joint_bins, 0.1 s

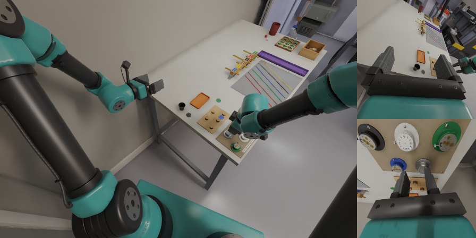R joints -17 38 135 -81 15 19, 506 -61 60, 15 12 -98, -96 24 -12, 36. L joints 34 19 131 116 58 24, 502 335 206, 91 -38 -16, -33 -91 26, 94. Camera 37 27 691, 54 22 -81, 38 -93 0

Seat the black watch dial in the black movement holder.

122 131 125 119 128 156 97 128 128 128 128 128 128 255
